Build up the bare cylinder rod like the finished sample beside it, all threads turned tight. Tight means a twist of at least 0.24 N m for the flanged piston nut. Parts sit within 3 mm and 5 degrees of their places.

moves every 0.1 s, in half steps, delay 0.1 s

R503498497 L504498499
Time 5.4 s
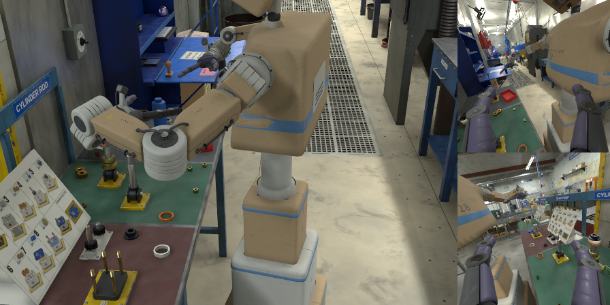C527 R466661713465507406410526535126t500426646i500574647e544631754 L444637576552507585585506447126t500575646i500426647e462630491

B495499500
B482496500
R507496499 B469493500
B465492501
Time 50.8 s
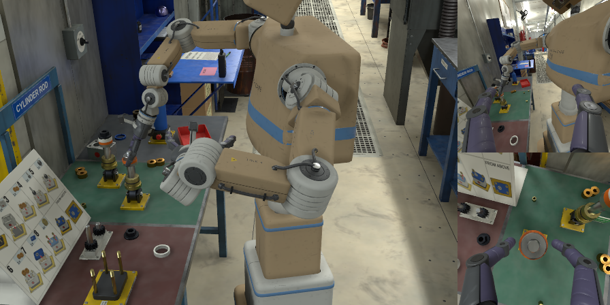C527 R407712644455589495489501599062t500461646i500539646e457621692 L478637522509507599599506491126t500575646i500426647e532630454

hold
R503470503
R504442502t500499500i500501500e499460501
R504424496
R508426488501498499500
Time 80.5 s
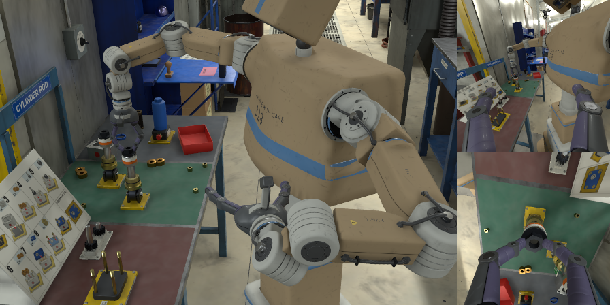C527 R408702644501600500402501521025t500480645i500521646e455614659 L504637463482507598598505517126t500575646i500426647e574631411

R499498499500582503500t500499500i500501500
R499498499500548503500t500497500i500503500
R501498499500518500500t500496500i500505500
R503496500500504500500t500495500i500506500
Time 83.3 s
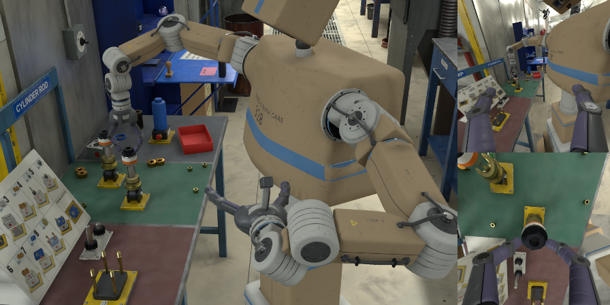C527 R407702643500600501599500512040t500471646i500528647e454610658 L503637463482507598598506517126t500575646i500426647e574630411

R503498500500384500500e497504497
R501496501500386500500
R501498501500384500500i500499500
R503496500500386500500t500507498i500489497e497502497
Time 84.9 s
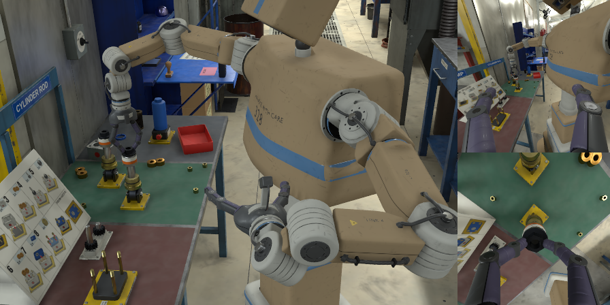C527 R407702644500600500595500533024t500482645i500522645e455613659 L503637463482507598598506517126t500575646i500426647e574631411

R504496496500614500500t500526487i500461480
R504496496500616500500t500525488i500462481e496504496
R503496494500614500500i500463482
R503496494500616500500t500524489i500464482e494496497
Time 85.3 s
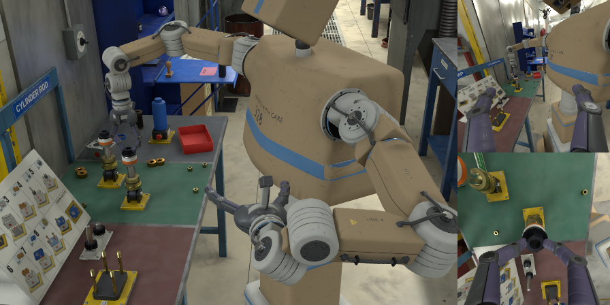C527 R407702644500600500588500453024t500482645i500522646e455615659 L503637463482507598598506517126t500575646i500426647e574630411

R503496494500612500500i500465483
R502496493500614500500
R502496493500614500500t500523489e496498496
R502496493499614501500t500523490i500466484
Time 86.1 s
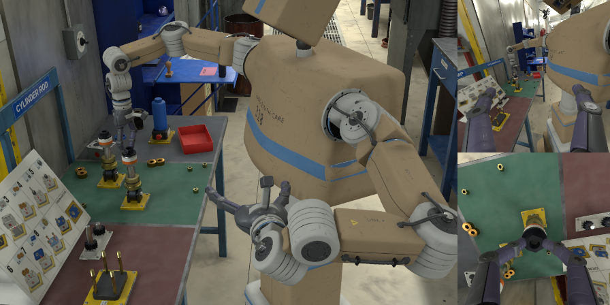C527 R408702644501600500457501410024t500480645i500521645e455615659 L504637463482507598598506517126t500575646i500426647e574631411

R499498496500614503500i500472488
R497498497499614501500t500521491e500496497
R497498497499614501500t500520492i500474489
R497498497500618503500t500519492i500476490
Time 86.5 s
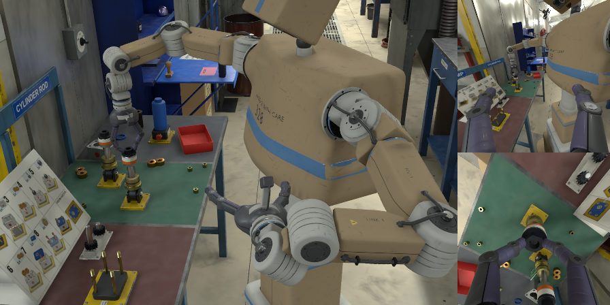C527 R408702644501600500402501479025t500480646i500521646e455615659 L504637463482507598598506517126t500575646i500426647e574630411

R499498499500614503500t500515494i500482493e499496499 Le497502500
R499498499499602501500t500505498i500493498
R499498499500586500500t500499500i500501500
R500498500500550500500t500497500i500503500
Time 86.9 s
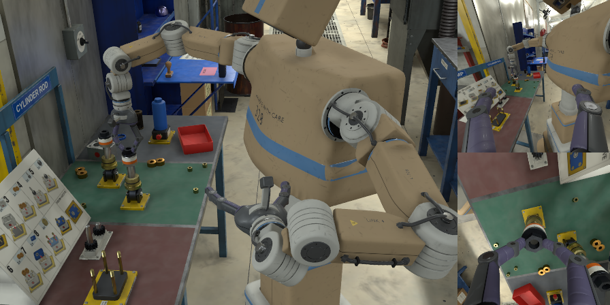C527 R408702644500600500413500549027t500478646i500522646e455615659 L504637463482507598598505517126t500575646i500426647e573631411

Rt500496500i500505500
Rt500494500i500506500
Rt500494500i500504501
R503496500501496501500t500497500
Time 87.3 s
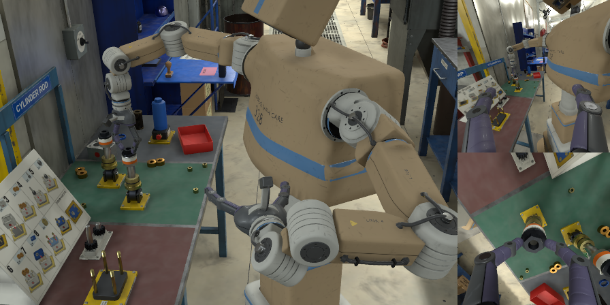C527 R407703644500600500417500556038t500473646i500527646e455615659 L503637463482507598598506517126t500575646i500426647e574631411

R503496500500468500500
R503496500500436500500t500501500
R503498500500410500500
R503498500500394500500
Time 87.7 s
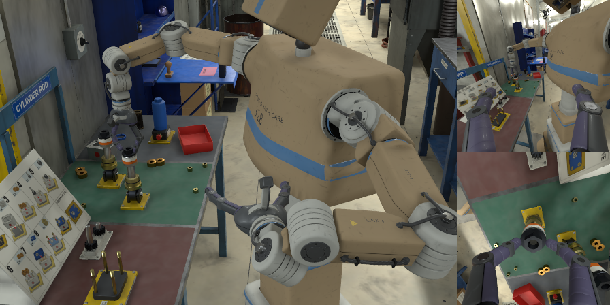C527 R407702644500600500402500520040t500471646i500528647e455614659 L503637463482507598598506517126t500575646i500426647e574631411

R503498500499388501500e497488494
R503496500499384501500 Le494502500
R503496500500386500500
R503498500501384499500e492492491
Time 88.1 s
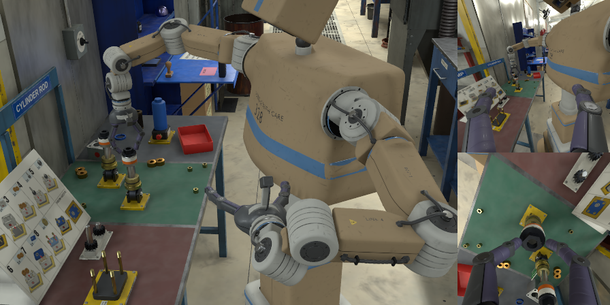C527 R408703644500600500418500443040t500471646i500528647e455613659 L504637463482507598598505517126t500575646i500426647e574631411

R501496499500386500500
R503496500500384500500
R503498500500386500500
R503496500500386500500
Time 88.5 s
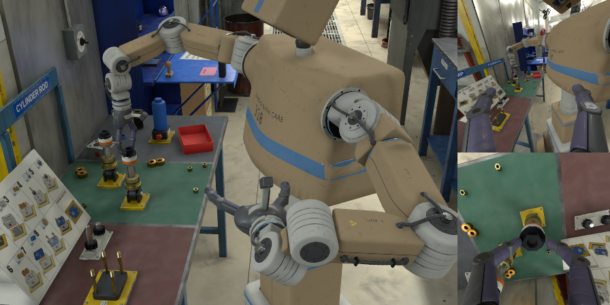C527 R407702643500600500484500401040t500471646i500528647e455611658 L503637463482507598598506517126t500575646i500426647e574630411

R503496500500386500500
R503496500500386500500
R503498500500384500500
R503498500500386500500
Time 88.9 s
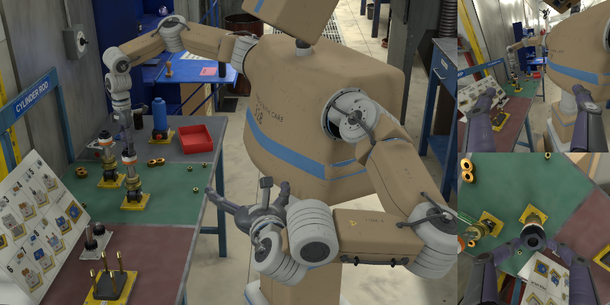C527 R407702643500600500561500421040t500471646i500528647e454610658 L503637463482507598598506517126t500575646i500426647e574630411

R503496500500386500500e497504497
R503496500500386500500
R503498503500388500500
R501496501500386500500
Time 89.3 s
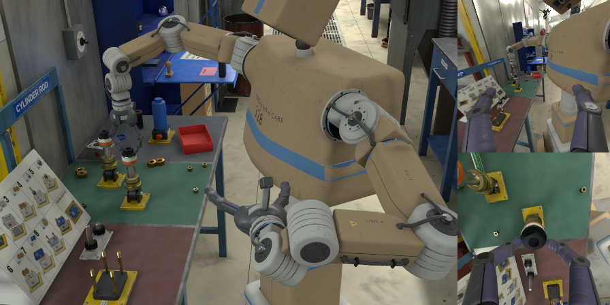C527 R407702644500600500599500490040t500471646i500528647e454610658 L503637463482507598598506517126t500575646i500426647e574631411

R503496500500386500500e497500497
R504498499500386500500
R503498500500384500500
R503496500499386501500i500499500e499502499
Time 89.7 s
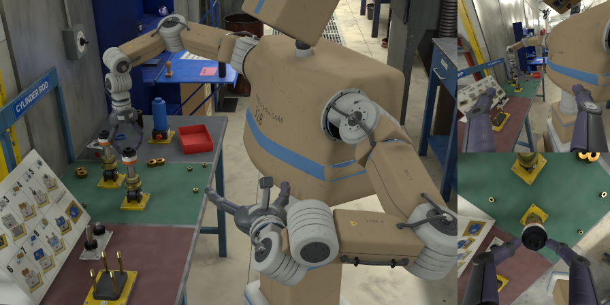C527 R407702643500600501576499565040t500471646i500528647e454610658 L503637463482507598598506517126t500575646i500426647e574631411

R503496500499386501500t500507498i500489497
R504498502500388500500t500504500i500495500
R501498501500398500500t500504500i500501500
R500496500500422500500t500503501
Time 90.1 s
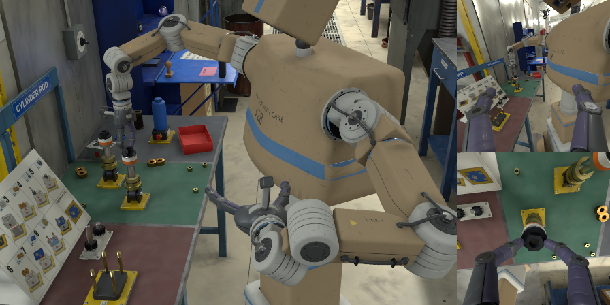C527 R408702644500600500509500600033t500476645i500525647e455609658 L504637463482507598598506517126t500575646i500426647e574631411

R501496499500480500500t500501501i500499500
R504496499500544500500t500511497i500480494
R504498502500588500500t500502500i500496500
R503498500500606500500t500506498i500492498
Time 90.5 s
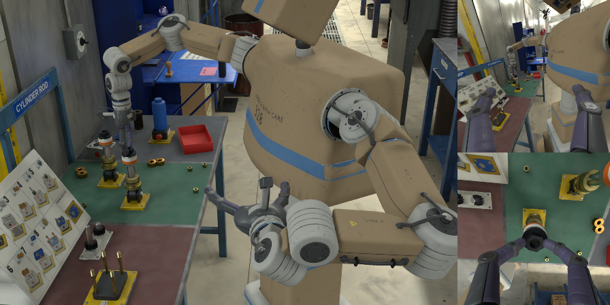C527 R407702644500600500525500597027t500479646i500523646e455610658 L503637463482507598598506517126t500575646i500426647e574631411

R503496500500612500500t500517493i500476490
R504498499500614500500t500528487i500461480
R504498499500616500500t500526487
R504496499501616501500t500525488
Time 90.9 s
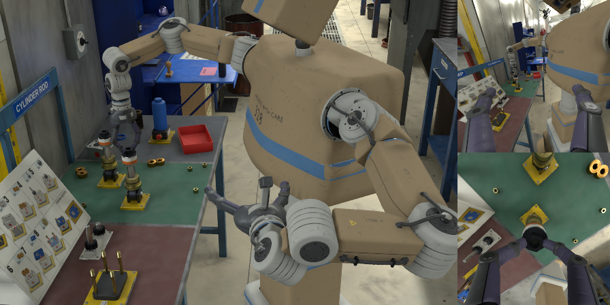C527 R407702644500600500587500550024t500481645i500522646e455612658 L503637463482507598598505517126t500575646i500426647e574631411

R503496497500616500500t500524489i500465483
R504496496500614500500t500523490i500466484
R504496496500614500500t500522490i500467485
R503496494500616500500t500521491i500468486
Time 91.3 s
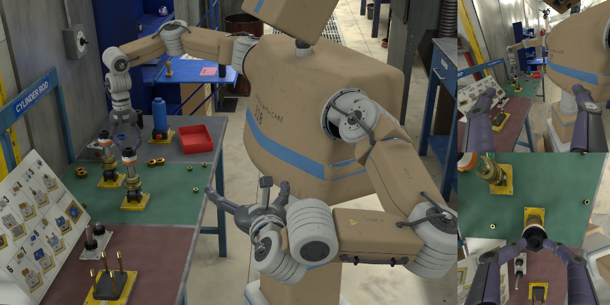C527 R407702644500600501598500481024t500481645i500522646e455614659 L503637463482507598598506517126t500575646i500426647e574631411

R503496494500614500500i500469486e496496493
R503496494500612500500t500521491i500470487
R502496493500616500500t500520491i500471487
R500496494499616501500t500520492i500472488e496498496 Le497502500
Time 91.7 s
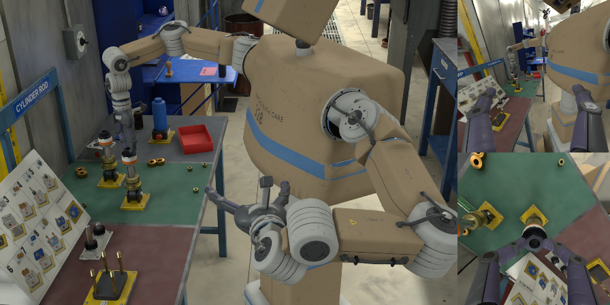C527 R408702644501600500553500415025t500480645i500522646e455614659 L503637463482507598598506517126t500575646i500426647e573631411

R500496494499614501500
R500496494500614500500
R499496496500614500500e496500496
R499496496501612501500t500519492i500474489
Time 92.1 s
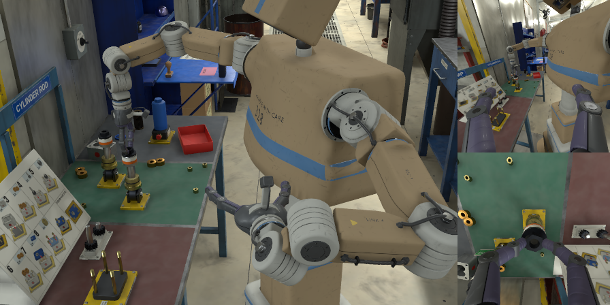C527 R408702644501600500465500406025t500480646i500521646e455615658 L504637463482507598598506517126t500575646i500426647e573631411

R499496496500614503500i500475490
R499496496499614501500i500476490e499496499
R497496497499614501500t500518493
R497496497501614501500
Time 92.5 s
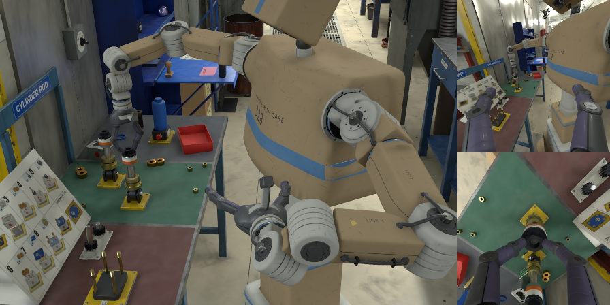C527 R408702644501600500413501452025t500480646i500521646e455615659 L504637463482507598598506517126t500575646i500426647e573631411

R499496499500614503500e499498499 Le499500499
R499498499500610503500t500514495i500482494
R499496499499602501500t500505498i500494498
R499496499499584501500t500499500i500501500
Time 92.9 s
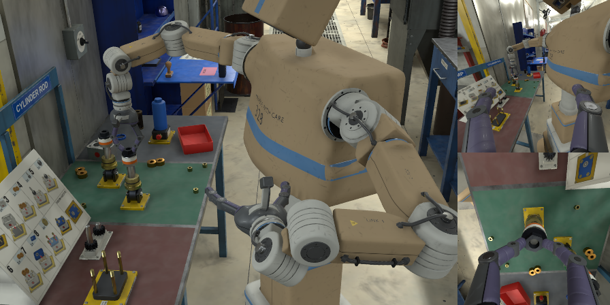C527 R408702644500600500407500536026t500479646i500521646e455615659 L504637463482507598598506517126t500575646i500426647e574630411

R499498499500552500500t500497500i500503500
R501498499501520501500t500496500i500505500
Rt500494500i500506500
Rt500495500i500504500
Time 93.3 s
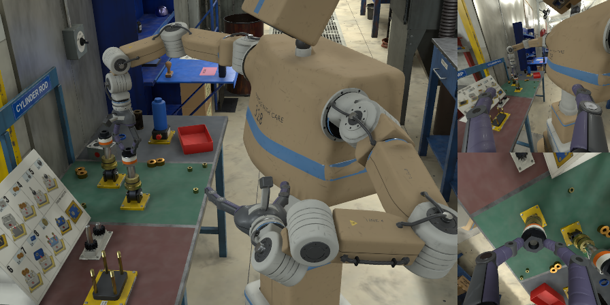C527 R407703643500600500417500557036t500474646i500526646e455616659 L503637462482507598598506517126t500575646i500426647e574630411

R503496500500494500500t500497500
R503496500500468500500
R501498501500436500500t500501500e496490493
R501498501500410500500
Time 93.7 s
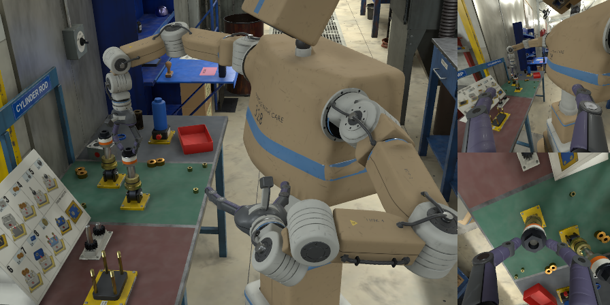C527 R407703643500600500407500538041t500471646i500528646e455615659 L503637463482507598598506517126t500575646i500426647e574630411

R503496500500392500500
R504496499499388499500
R503498500499384499500
R501498501500384500500e493488490
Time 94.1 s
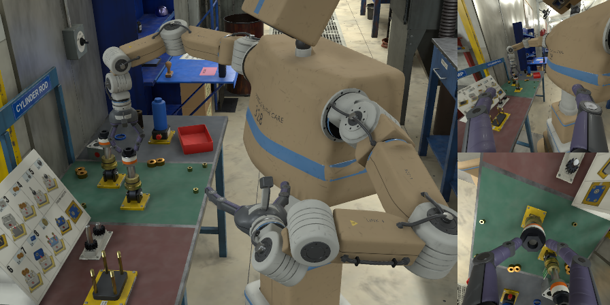C527 R407702643500600499404500471040t500472646i500528646e455614659 L504637463482507598598506517126t500575646i500426647e574630411

R503496500500384500500
R503496500500384500500
R503498500500386500500
R503498500500386500500
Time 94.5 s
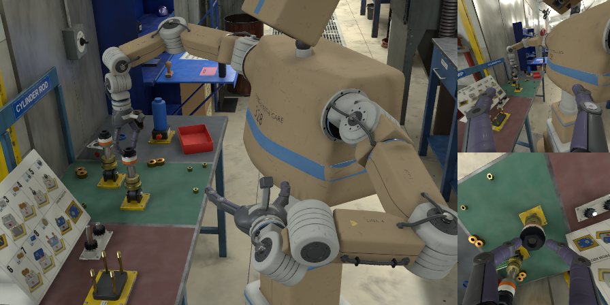C527 R407703644501600500465500407040t500472646i500528646e454612658 L504637463482507598598506517126t500575646i500426647e574631411

R503496500500384500500
R503496500499384501500
R503498500500384500500
R503498500500384500500
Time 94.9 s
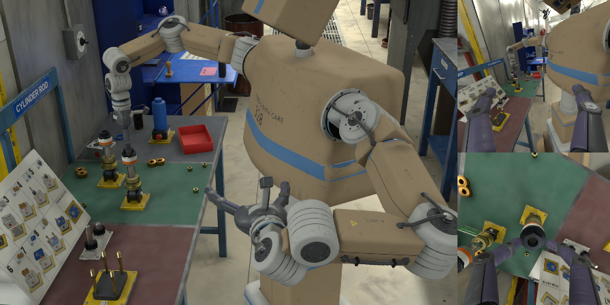C527 R407703643500600500535500406040t500472646i500528646e454611658 L503637463482507598598506517126t500575646i500426647e574631411

R503496500500384500500
R503496500500386500500e496504496
R503498500500386500500
R504498502500384500500
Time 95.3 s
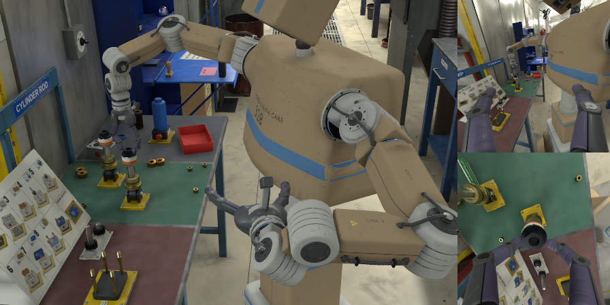C527 R407703643501600500596500471040t500472646i500528646e454610658 L504637463482507598598506517126t500575646i500426647e574630411

R503498500500386500500e497500497
R503496500500384500500
R503498500500384500500
R501496501499388501500e499504499
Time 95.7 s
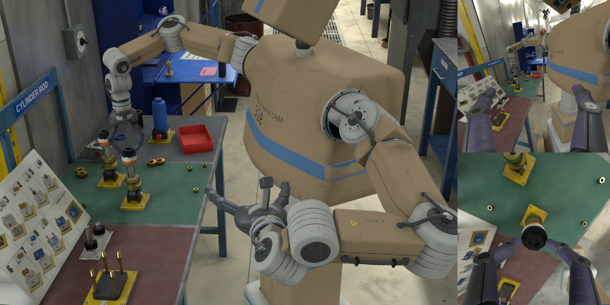C527 R407703643500600501586500550040t500472646i500528646e454610657 L503637463482507598598506517126t500575646i500426647e574630411

R503498500500386500500
R504498502500386500500t500508498i500490498
R503496500500386500500t500505500i500496500e497502497
R503496500500400500500t500504501i500500501
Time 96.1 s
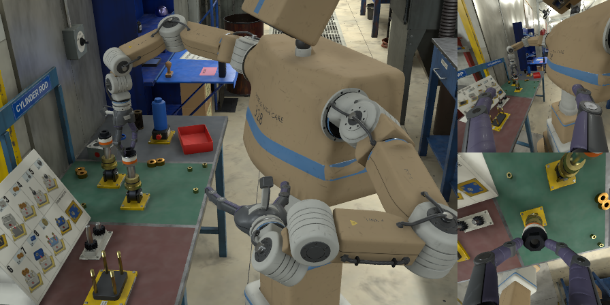C527 R408703644500600501524500597032t500477645i500525646e455610658 L504637463482507598598506517126t500575646i500426647e574630411

R501498499500418500500t500500501i500498500
R501498499499480501500t500513495i500479493
R503496500500544500500t500526488i500462482
R503496500500588500500t500530484i500456474
